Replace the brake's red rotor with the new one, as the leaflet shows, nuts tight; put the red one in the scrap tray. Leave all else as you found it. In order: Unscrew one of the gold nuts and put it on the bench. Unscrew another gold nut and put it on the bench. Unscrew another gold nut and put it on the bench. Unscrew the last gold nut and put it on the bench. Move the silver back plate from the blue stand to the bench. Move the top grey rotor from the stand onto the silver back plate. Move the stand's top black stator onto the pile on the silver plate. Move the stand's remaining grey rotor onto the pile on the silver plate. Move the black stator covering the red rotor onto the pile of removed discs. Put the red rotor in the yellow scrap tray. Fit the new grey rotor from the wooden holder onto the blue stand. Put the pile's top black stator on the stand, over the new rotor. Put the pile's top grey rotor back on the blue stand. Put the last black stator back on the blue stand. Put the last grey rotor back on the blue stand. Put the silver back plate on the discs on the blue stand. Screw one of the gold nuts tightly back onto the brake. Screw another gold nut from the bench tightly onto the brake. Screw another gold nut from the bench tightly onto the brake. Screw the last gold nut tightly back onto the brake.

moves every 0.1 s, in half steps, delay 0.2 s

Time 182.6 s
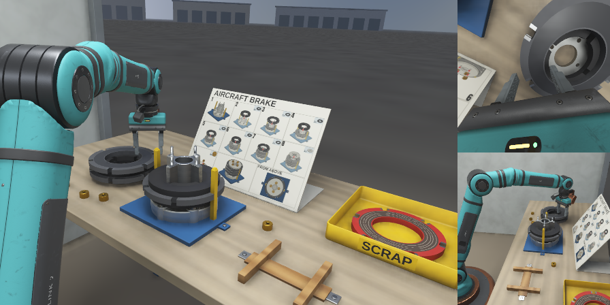C521 R443606517500600500401500487064

R500518498
hold
hold
hold
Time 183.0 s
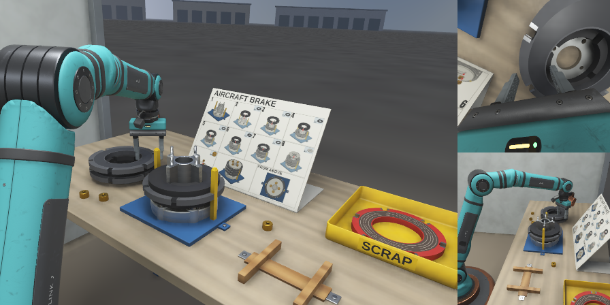C521 R443610517500600500401500487064

R500496498500500500460
R500496498500500500460
R500498498500500500460
R500498498500500500490
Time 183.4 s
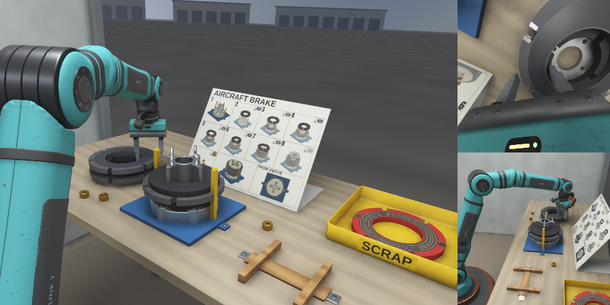C521 R443611517500600500401500487052

R500492498500500500490
R500482498500500500490
R500460498
R501434496
R505406491
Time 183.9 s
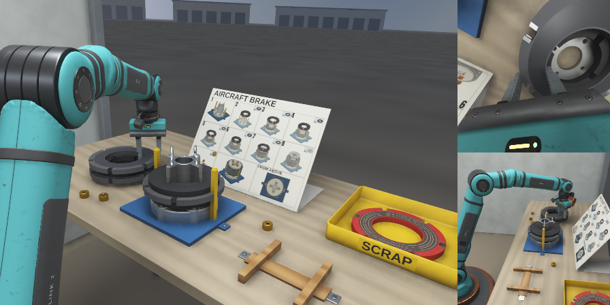C521 R443610517501600500401501487048

R514382484
R526372473
R538374459
R554392443
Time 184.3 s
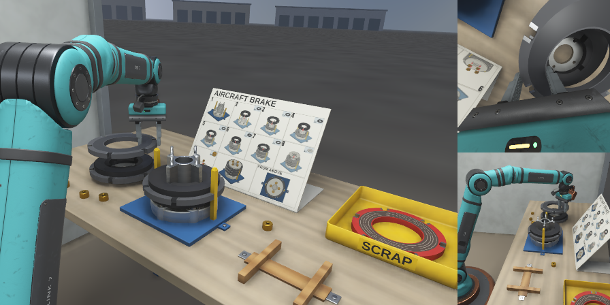C521 R445595516501600500401501486048

R568412429
R580434418
R585458411
R590476405
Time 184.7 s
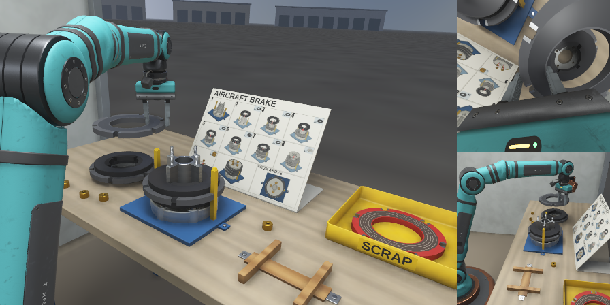C521 R454577506501600500401501486048

R590486403
R592492402
R590494403
R592496404
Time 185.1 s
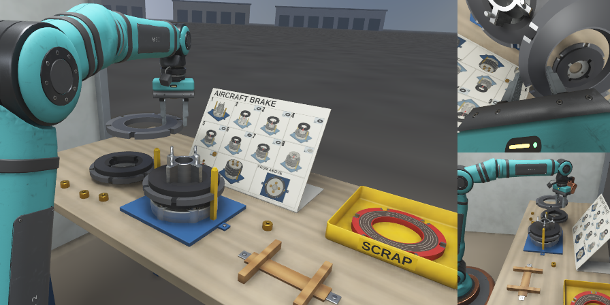C521 R470574490501600500401501486048

R590496403
R590496403
R588498407
R573504421
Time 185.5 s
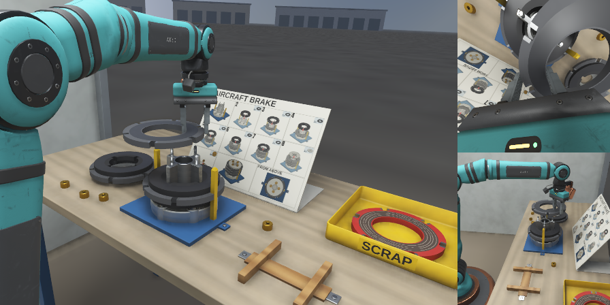C521 R484574476501600500401501486048

R550514444
R526516469
hold
hold
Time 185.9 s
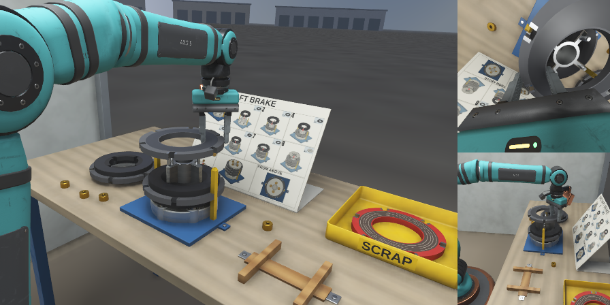C521 R498576461501600500401501487048

R498494498
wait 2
R498494498499500506500
R498496500
R498506498
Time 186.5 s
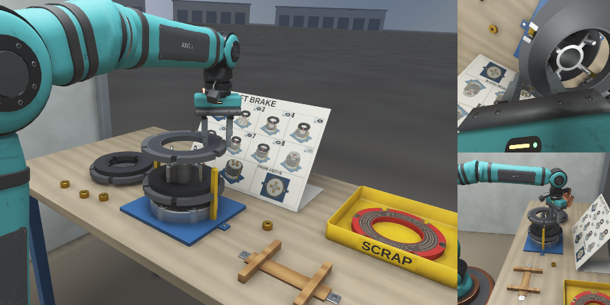C521 R499577461501600500401501487048

R496518497
R496530497
R496534497
R496538497
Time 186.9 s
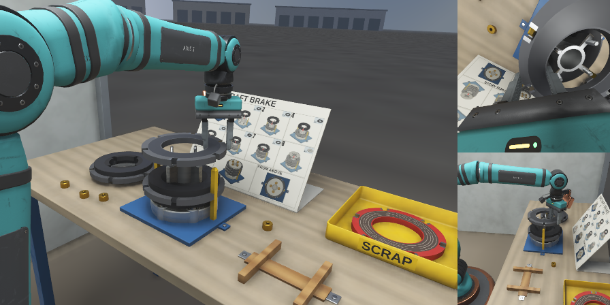C521 R499579461500600500401500487048

R496540497
R496546497
R498552500
R498544498
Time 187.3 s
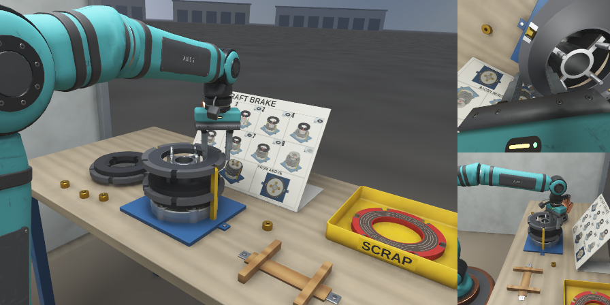C521 R498587460500600500401500487048

R498534498
R498516498
hold
hold
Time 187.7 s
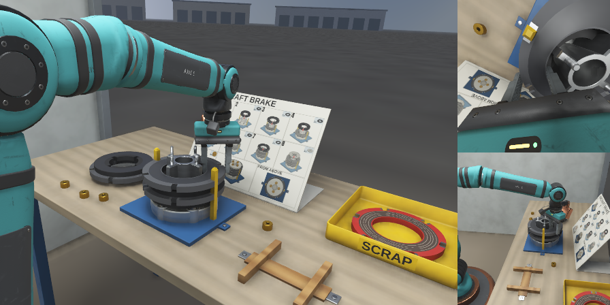C521 R499596460500600500401500487048

hold
hold
R498500500502500500510
hold
hold
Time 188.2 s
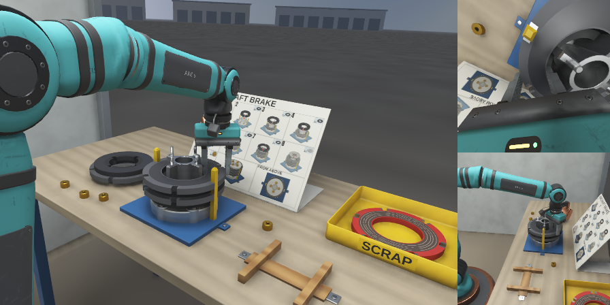C521 R499596460500600500401500487048

R498498498500500500500
R498496498
R498486498
R498472498
R498454498
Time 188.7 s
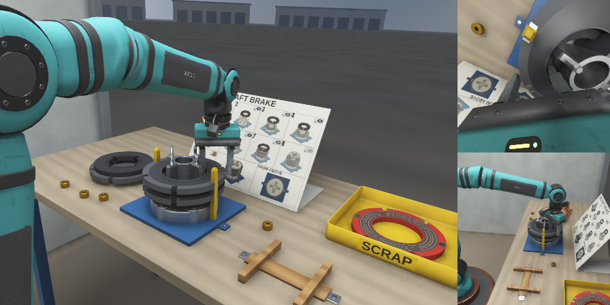C521 R498596460500600500401500487058

R498440498
R498432498
R498430500
R498432500
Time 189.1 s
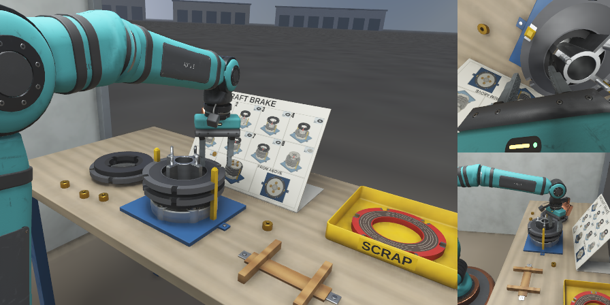C521 R498588460500600500401500487058

R491436505
R472448525
R447466549500500500503
R421482574
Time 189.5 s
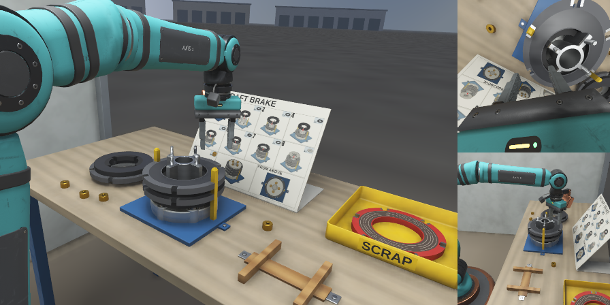C521 R498577461500600500401500487058

R405494588
R399502593
R398506595
R399512593
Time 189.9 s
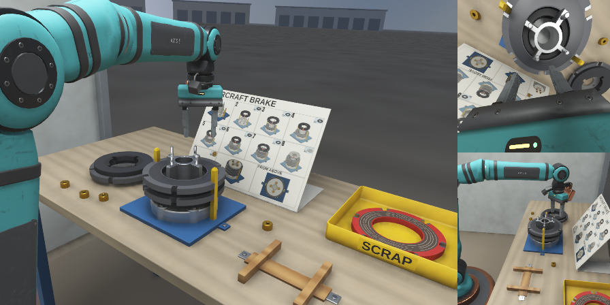C521 R485574474500600500401500487061

R399516593
R399524593
R401532592
R403542590
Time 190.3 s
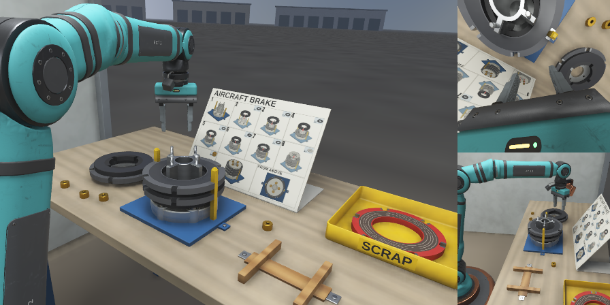C521 R467577490500600500401500487061

R408554587
R415570579
R424584571
R440600555
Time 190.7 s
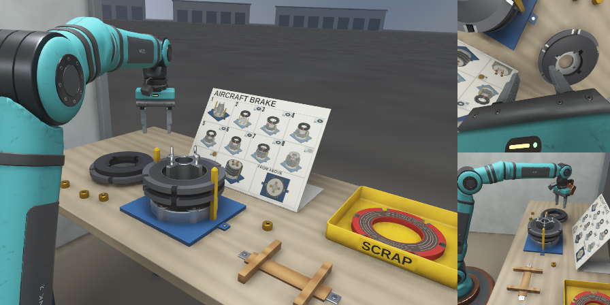C521 R451585506500600500401500487061

R458606539
R477594521
R489568509
R496536501
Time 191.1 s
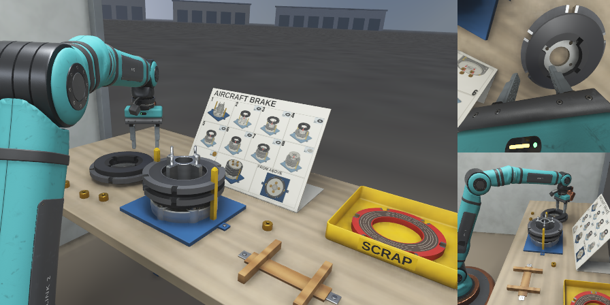C521 R440602516500600500401500487061

hold
hold
hold
R502506498
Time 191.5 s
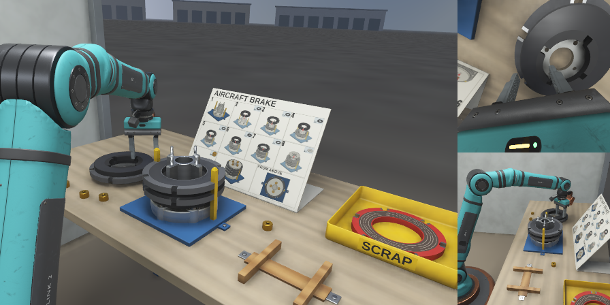C521 R439609517500600500401500487061

R502516498
R502526498
R500526498
R500518498
hold
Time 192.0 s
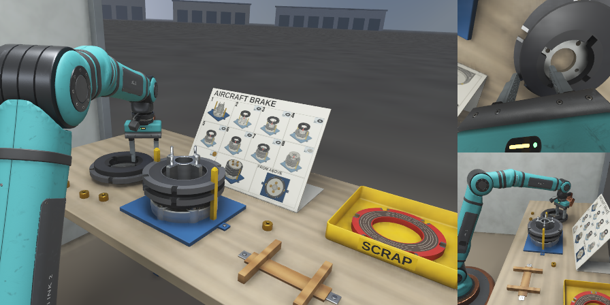C521 R440612517500600500401500487061

hold
hold
R500496498500500500460
R500498498500500500460
R500498498500500500460
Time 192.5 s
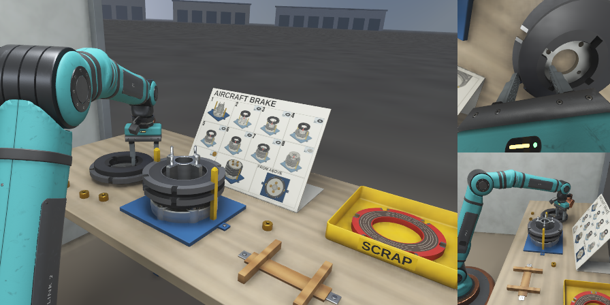C521 R440614517500600500401500487061

R500498498500500500490
R500492498500500500490
R500482498500500500490
R502462498
R503434496
